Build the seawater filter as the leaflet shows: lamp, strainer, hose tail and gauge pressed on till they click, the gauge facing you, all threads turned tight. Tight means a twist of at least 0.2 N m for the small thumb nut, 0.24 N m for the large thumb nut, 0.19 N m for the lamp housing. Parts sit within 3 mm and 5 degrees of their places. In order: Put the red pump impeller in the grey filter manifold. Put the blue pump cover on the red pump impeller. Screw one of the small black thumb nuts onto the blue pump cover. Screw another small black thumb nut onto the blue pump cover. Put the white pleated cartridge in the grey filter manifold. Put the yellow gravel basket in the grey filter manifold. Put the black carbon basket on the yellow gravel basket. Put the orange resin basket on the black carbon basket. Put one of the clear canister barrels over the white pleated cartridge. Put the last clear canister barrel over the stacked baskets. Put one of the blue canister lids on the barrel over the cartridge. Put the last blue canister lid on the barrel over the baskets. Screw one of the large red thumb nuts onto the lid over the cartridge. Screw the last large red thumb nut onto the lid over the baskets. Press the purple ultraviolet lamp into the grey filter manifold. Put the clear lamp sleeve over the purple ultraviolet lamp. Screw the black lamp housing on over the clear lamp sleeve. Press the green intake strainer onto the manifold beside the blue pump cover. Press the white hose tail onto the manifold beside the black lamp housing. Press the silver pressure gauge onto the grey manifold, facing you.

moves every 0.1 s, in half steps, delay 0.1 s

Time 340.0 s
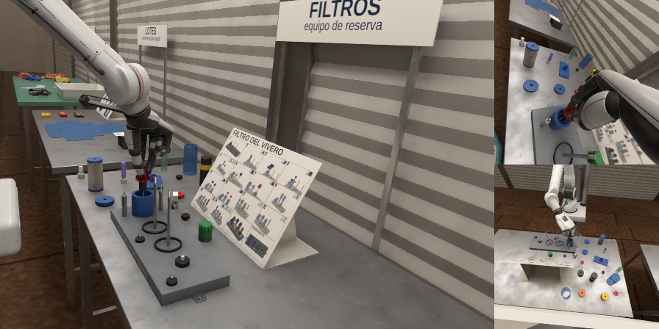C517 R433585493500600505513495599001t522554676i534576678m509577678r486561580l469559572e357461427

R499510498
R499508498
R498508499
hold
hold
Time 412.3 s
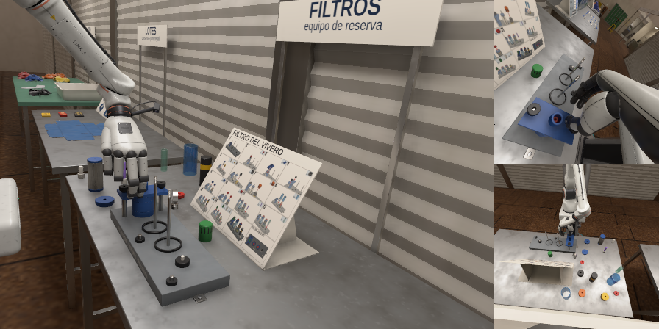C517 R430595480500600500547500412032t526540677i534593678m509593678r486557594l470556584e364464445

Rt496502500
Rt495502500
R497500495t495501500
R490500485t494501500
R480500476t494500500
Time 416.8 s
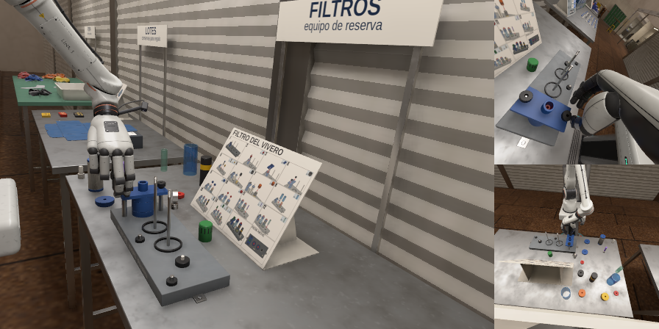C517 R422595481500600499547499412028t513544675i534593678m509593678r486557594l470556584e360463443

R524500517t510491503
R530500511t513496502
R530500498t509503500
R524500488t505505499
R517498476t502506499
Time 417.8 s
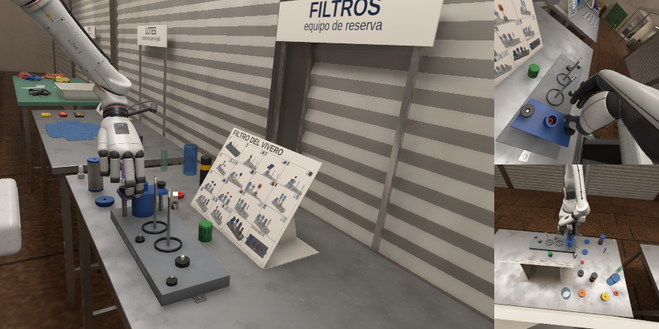C517 R429595478500600500546500411032t533539677i534593678m509593678r486557594l470556584e362463442

R460500501t486501500
R462500510t479497501
R472500519t475492502
R480498526t470485503
R481500536t467479503
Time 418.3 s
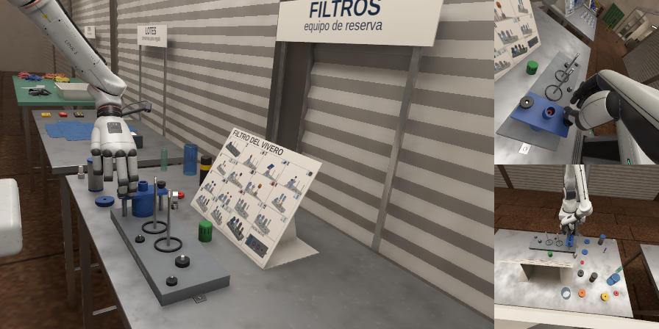C517 R424595480502600499545499411014t540558672i534593678m509593678r486557594l470556584e361463443

R481500545501494504500t469471504
R479498536501480502500t465463505
R476498518501470502500t463456506
R480506496501476502500t469467501
Rt508501501
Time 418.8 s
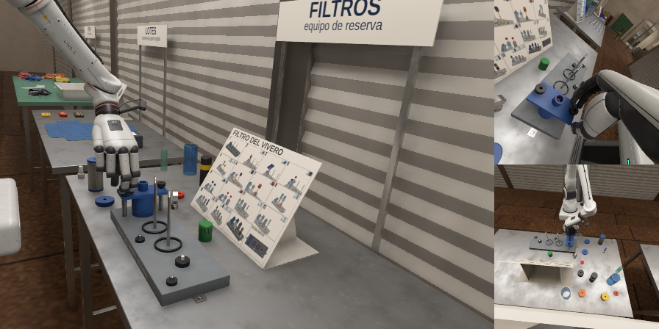C517 R421595487500600499557499418045t501527675i534593678m509593678r486557594l470556584e361463446

R502498499t521514502
R500498500500500500500t521517501
Rt511510500
hold
R501500498500494500500
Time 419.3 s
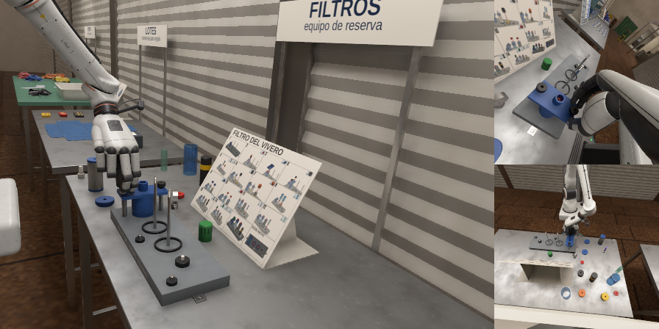C517 R422595488500600500559500419033t520539677i534593678m509593678r486557594l470556584e360463444

R501500498500464500500
R499498496500434500500
R495498495502436501500
R497498497502454501500
R499498498501476498500
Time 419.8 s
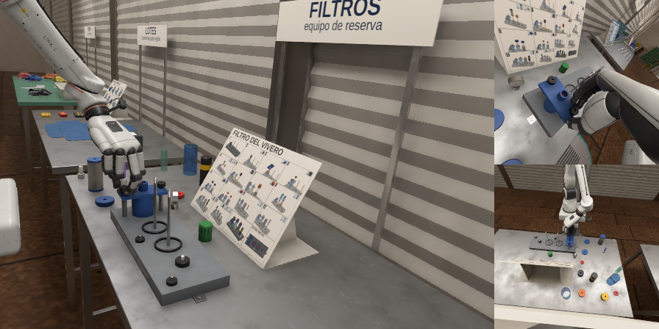C517 R422595487499600499586500449032t521539677i534593678m509593678r486557594l470556584e355461435

hold
hold
Rt500502500i500497500m500497500
Rt500505500i500495500m500494500
hold
Rt500505500i500495500m500494500
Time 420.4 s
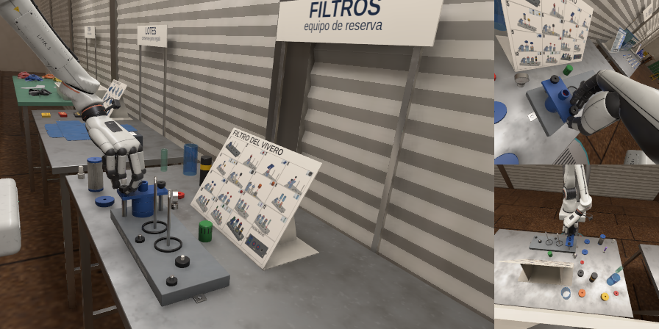C517 R421595487500600499589499454030t521540677i534592678m509591678r486557594l470556584e353461432

Rt500505500i500495500m500494500
Ri500495500m500499500
Rt500505500i499500500
Rt501511497i498494498m499493497r500500498l500500499
Rt502521493i498489496m499486495r500500496l500500496
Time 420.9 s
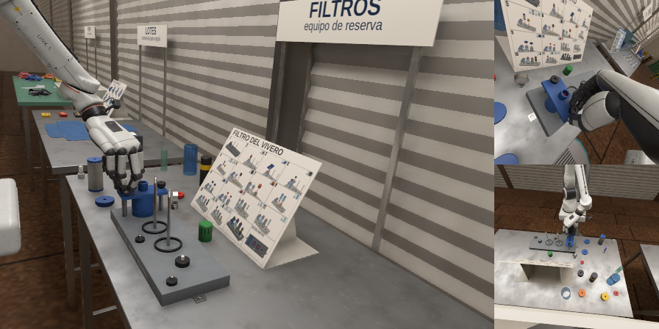C517 R422595487500600500589499454018t521547677i534587679m509587679r486557594l470556584e353461432

Rt502521492i498487496m499486494r500500496l501500496
Rt502522493i498486496m499486495r500500496l501501496
Rt502522493r500500496l501501496
Rm499487495r500500496
Rt501524492m500487494r500501496l500501497
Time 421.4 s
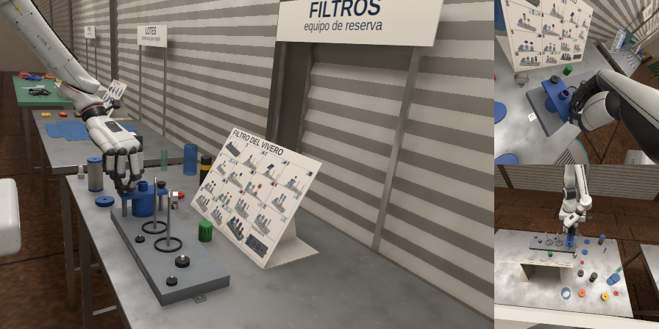C517 R422595487501600499589499454014t522549676i534584678m509584679r486557587l470557578e353461432

Rt502527490i497486495m500485493r499501496l500501497
R500498500500502500500r499501496l500501497
R500498500500516500500t502530488i497485494m499484492r499501497l500501497
R500498500502530501500t502531488i497484494r500502497
R502498501502536501500l500501498
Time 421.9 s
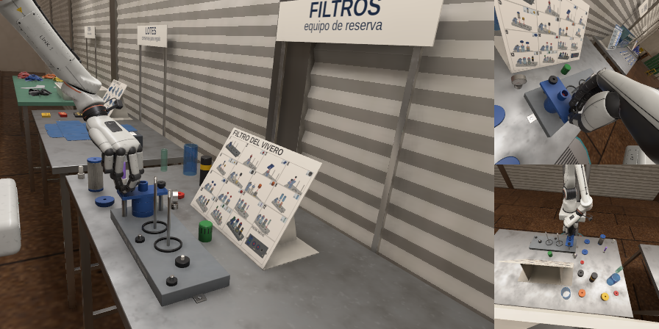C517 R422595487501600499585499447014t522549676i534584678m509584678r486558582l469558574e354461434

R502498501499536502500r500502499
R502498501499536502500
R502498501500536500500r499502499
R502498501500538500500
R502498501500538500500
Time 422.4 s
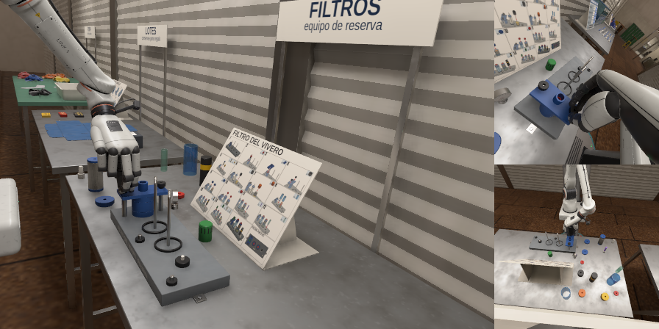C517 R422595487500600500562499422013t522549676i534584678m509584678r486560580l469559572e359462442

R502498501500536500500
R502498501500536500500
R502498501502538501500
R502498501502538501500
R502498501499536502500
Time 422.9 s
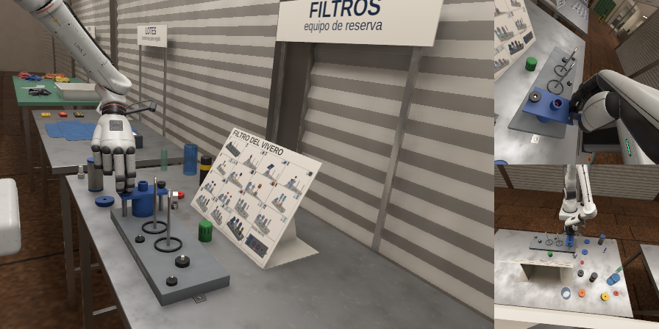C517 R422595487500600500532500405014t521549676i534584678m509584678r485561580l469559572e364465450

R502498501499536502500
R502498499500538500500
R502498499502538501500
R502498499502536501500
R502498499500536500500
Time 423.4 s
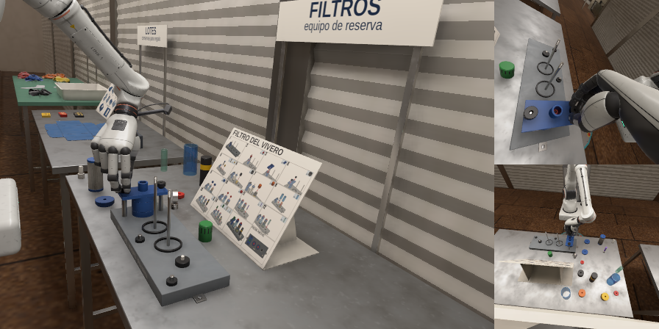C517 R422595487500600499498499400014t520549676i535584678m509585678r485561580l469559572e370468455

R502498499500538500500
R502498499502536501500
R501498498502522501500
hold
R500498500
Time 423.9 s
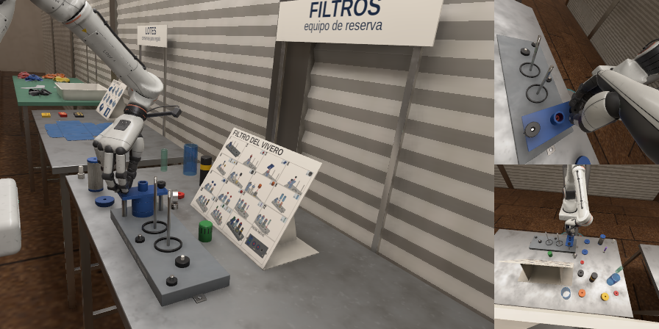C517 R423595487499600499471499404014t519550676i535584678m509585679r485561580l469559572e375470457

hold
Rt504523492i497488496m499486494
Rt501508498i499496499m500495498
Rt500499500i500501500m500501500
Rt500499500i500501500m500501500
Rt500498500i500501500m500501500
Rt500498500i500501500m500501500
Rt501494500i499505499m500505499r500499502l500499502
Rt501493500i499508499m500507499r501496505
Rt502494500i499508499r500497509l501497507
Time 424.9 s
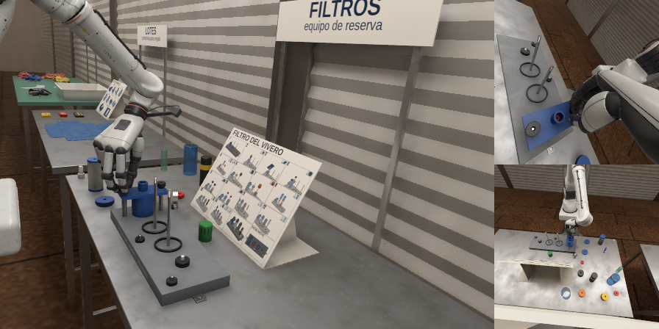C517 R423595488499600500471500404022t519546676i535588678m509590679r485561580l469559572e375470457

Ri499503500m500501499r500499506l501499504
Rr500500504l501498507
Ri500498501m500498500r500500503l501499506
hold
Ri500499500r500500503
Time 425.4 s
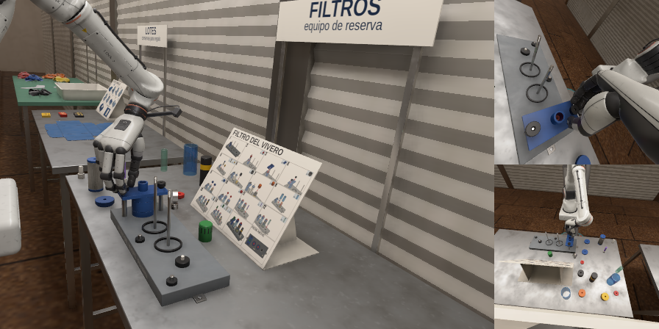C517 R423595488499600500471500404033t521540676i534594678m509594677r486557589l469556582e375470457

Rr500500503l500500501
R499498498500498500500r500500503
R499500496501486498500
R497500495501468498500
R497500495501438498500
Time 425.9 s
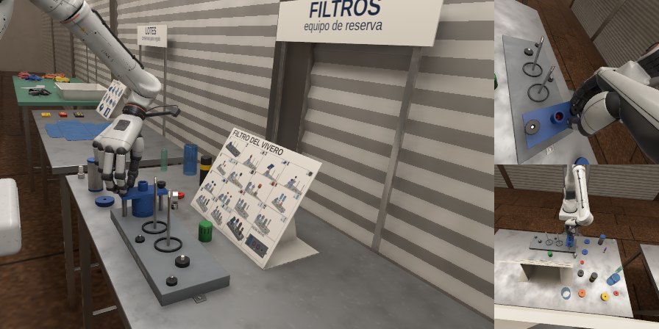C517 R423595487500600500479500402032t521540676i534593678m509593678r486557594l469555584e374470456

R497498497500414500500
R495496496500404500500
R497498497501402498500
R497498497501402498500
R497498497500406500500
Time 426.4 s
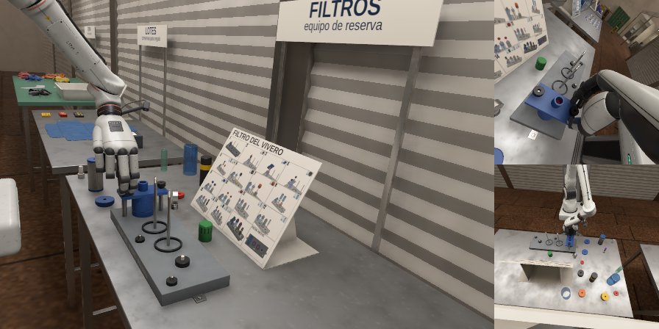C517 R422596487500600500558500418032t521540676i534593678m509593678r486557594l469555584e362464446

R497498497502428499500
R497498497502454499500
R499498498501478498500
R501498498
hold
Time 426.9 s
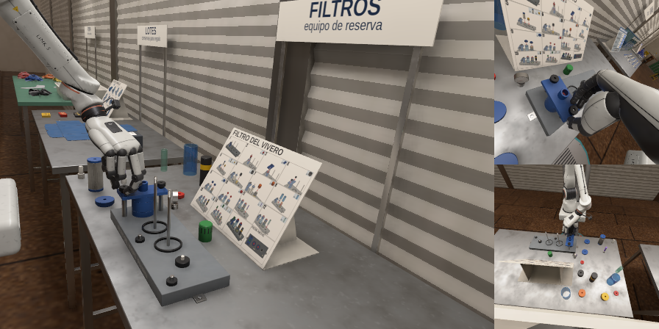C517 R421595487500600500589500455032t521540676i534593678m509593678r486557594l469555584e353460432

Rt500502500i500498500m500497500
Rt500504500i500496500m500495500
Ri500496500m500495500
Rt500504500i500495500m500495500
Rt500503500i500496500m500495500
Rt500503500i500495500m500495500
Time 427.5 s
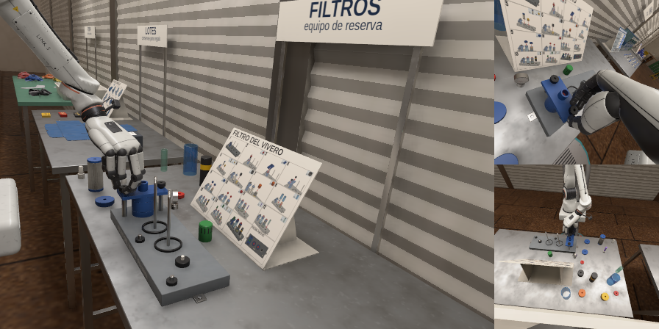C517 R422595487500600500589500454023t521544676i534588678m509588678r486557594l469555584e353460432

Rt500503500i500495500m500499499
Rt501504499i500498499m500497498l501500500
Rt502516495i498493497m499491496r500500497l501501497
Rt502522493i498490496m499488495r500500496l501501496
Rr500500496
Ri498489497r500500496l501501496
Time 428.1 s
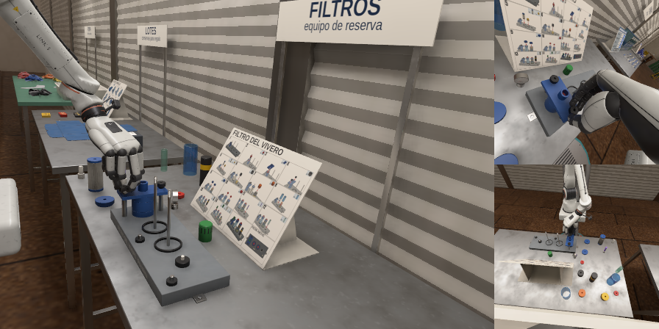C517 R422596487500600500589500454016t522547676i533585678m509584677r486557591l470556582e353460432

Rr500500496
Rr500501496l501501497
Rr500501496l500501497
R501498498500502500500
R500498500500514500500m500490496r499501496l500501497
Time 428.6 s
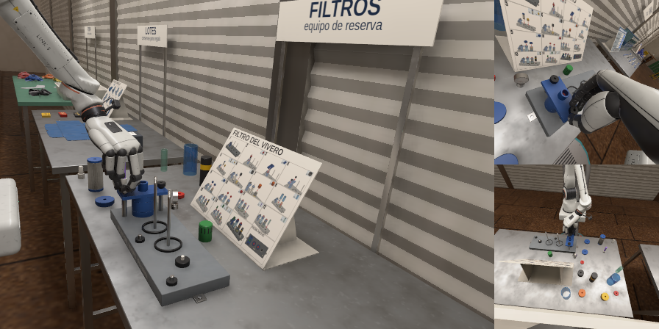C517 R422595487500600500589500454016t521547676i533585678m509584677r486558585l470558577e353460432

R500498500500530500500
R500498500500536500500t502522493i498489496m499489496r499501497l500501497
R500500500499536502500t504525491i498488495m499487494r500502498
R500498500499536502500t506528490i498487495m499486494r500502498
R499498498500536500500t507529489i497486495m500485493
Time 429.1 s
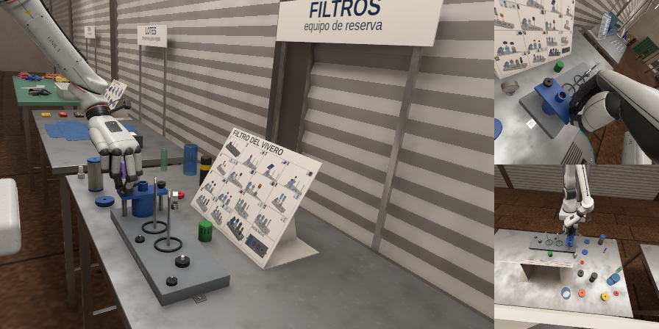C517 R422596487501600500575500434014t518548676i534583678m508584678r486559580l469559573e357462439

R499498498500538500500t507522493i498490497m500488495r499502498l500500499
R501498498499538502500t508520494i497491497
R501498498499536502500t509524492i497489496m499487494r500501499
R500498500500536500500t510527490i497488495m499485493l501500501
R498498499502536501500t511528489i497487495
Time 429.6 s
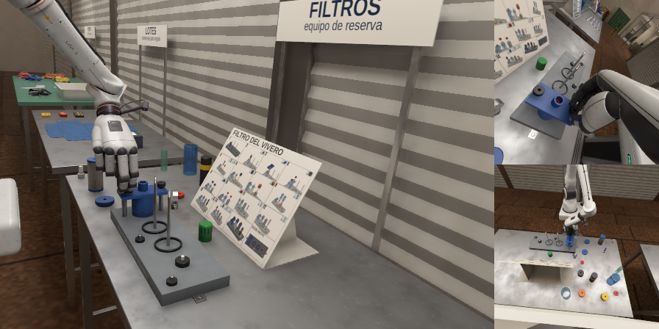C517 R422595487500600500548500412013t517549675i534583677m509584678r485562579l468559571e362464447

R498498499502538501500m499484493
R501498498500538500500
R501498498499538502500
R500498500501536502500
R498498499502536501500t512527490
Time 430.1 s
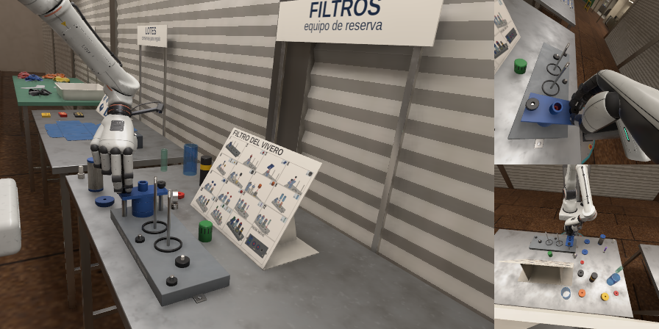C517 R422596487501600500515499401013t517550675i534582677m509585678r486562579l469560572e367467453

R498498499500528500500
R496498499500520500500t514527490m498481491
R498498499502514501500
R499498498500500500500
Rt515527490i496487495
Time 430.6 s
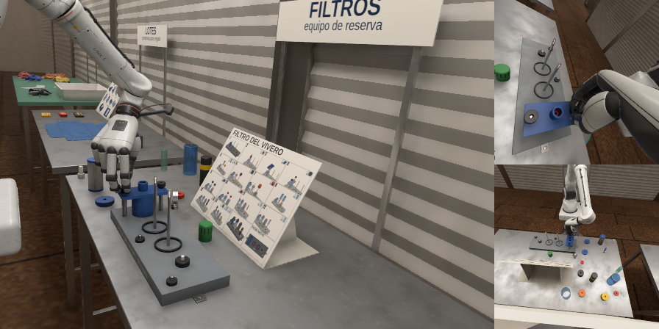C517 R423596487500600499493500400012t516550675i534582677m508585678r486562579l469560572e371469455

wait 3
Rt514526490m500483492
Rt507513497i498494498m500492497
Rt499500500i500501500m499500500
Rt500499500m500501500
Rt500499500i500502500m500501500
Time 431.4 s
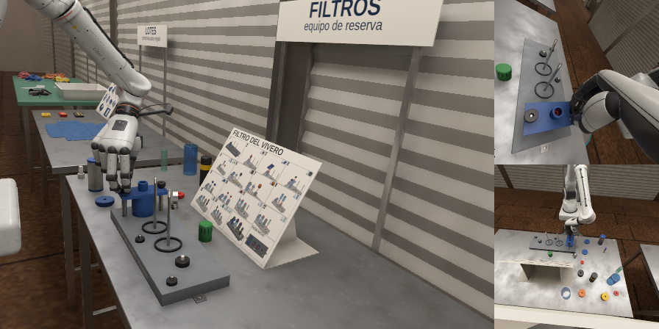C517 R423595487501600499496499400015t517548675i534584678m508586679r486562579l469560572e371468455

Rt501498500i500502500m500501500
Rt501497500i500503500m500503500
Rt502493500i499507500m500507499r500499502l500499502
Rt503494501i499508500m501505499r500497509l501497508
Ri499506500r500498506l501498505
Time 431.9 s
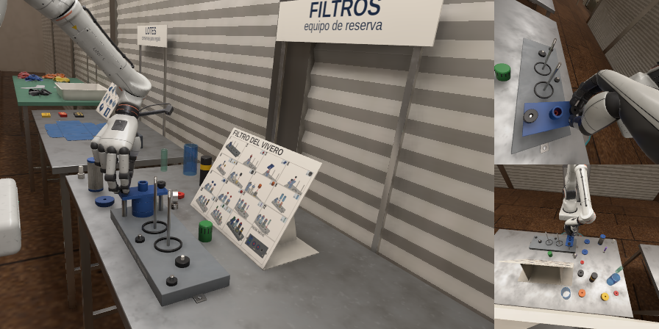C517 R422595487501600499495499400027t519543676i534590678m508592678r486561580l469559573e371469455

Ri500501500r500497509l501498508
Rr500498507l501499506
Rt501500500
Rr500500503
Rl500500501
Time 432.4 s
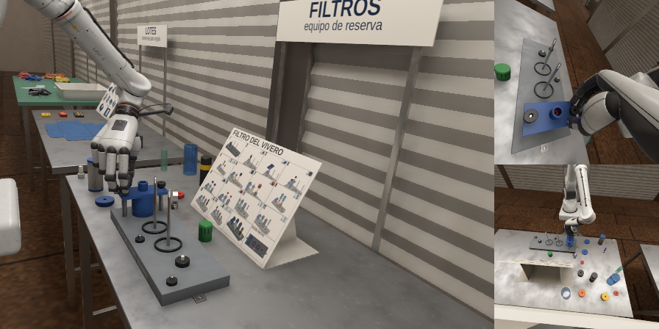C517 R422595487501600499495499400032t521540676i533593678m509593678r486557593l470556584e371469455

hold
R498484501500498500500
R494462507500496500500t500498500i500501500m500501500
R478452525500490500500t500493500i500507500m500507500
R460458551500482500500t500488500i500512500m500512500
R444474571500476500500t500485500i500515500m500515500
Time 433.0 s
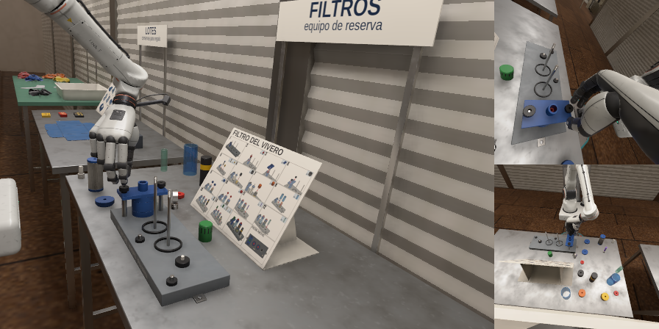C517 R419588491501600499501499400040t521536676i533597678m509597678r486557593l469556584e368467453

R439486582500470500500
R437496582502466501500
R437502582502466501500
R438506580501464502500
R440508580501464502500
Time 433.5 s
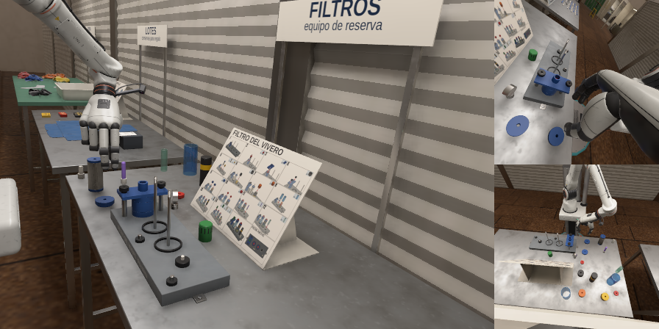C517 R403586514501600499529498404065t521523676i534610678m509610678r486557593l469556584e361468460

R440508580503464503500
R437508582503464503500
R440508579504468501500
R443508575504472501500
R450508565504476501500
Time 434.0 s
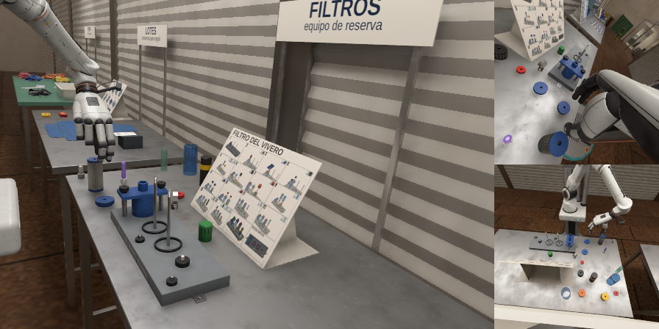C517 R387588536501600499558499418066t521523676i534610678m509610678r486557593l469556584e354473470

R458506552502482501500
R468504539501488502500
R478502527503494503500
R487502515504496501500
hold
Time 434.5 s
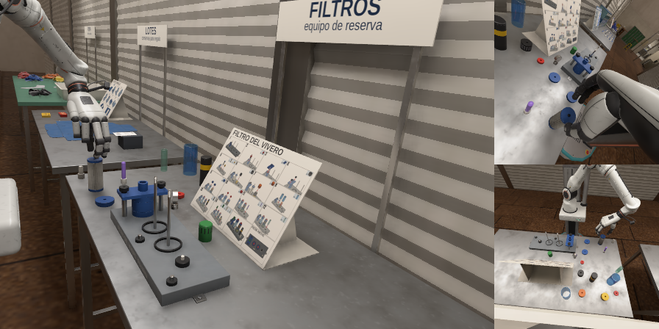C517 R377590548500600500567500426066t521523676i534610678m509610678r486557593l469556584e350478478

hold
hold
R501498498
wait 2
R499500498
R497512495
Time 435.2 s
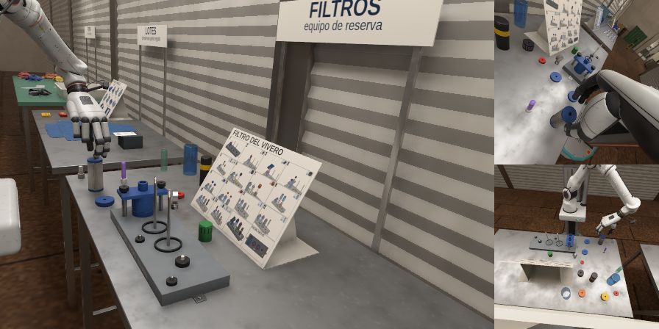C517 R377590549500600500568500427066t521523676i534610678m509610678r486557593l469556584e350478478

R495528495
R497536497
R497534497498500501500t500502500i500498500m500498500
R499526496t500506500i500499500
R501518496t500502500
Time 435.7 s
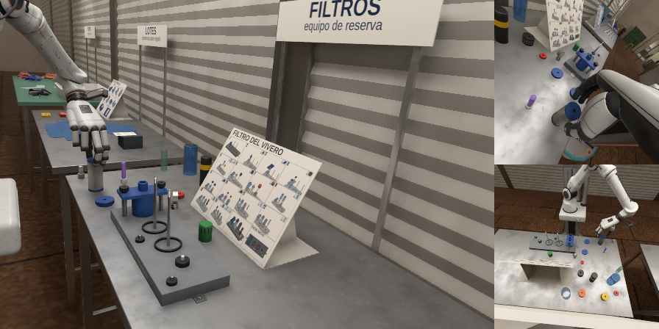C517 R376598548500600499568499427064t521524676i534609678m509609678r486557593l469556584e349480481

R501510498t500505500i500498500m500498500
Rt500498500i500499500m500499500
hold
Rt500501500i500498500m500498500
Rt500504500i500496500m500496500
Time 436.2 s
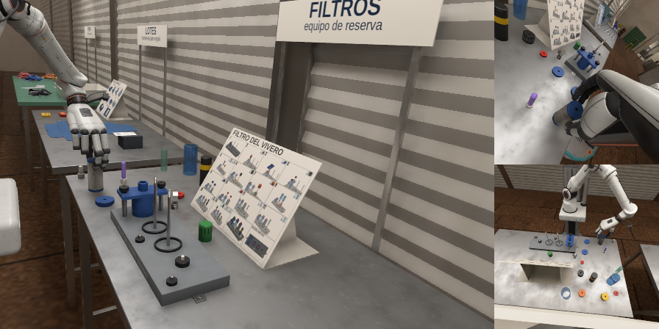C517 R376600548500600499568500427060t521526676i533607678m509607678r486557593l469556584e349481482

Rm500496500
Rt500504500i500496500m500496500
Rt500504500i500496500m500496500
Rm500496500
Rt500504500i500496500m500496500
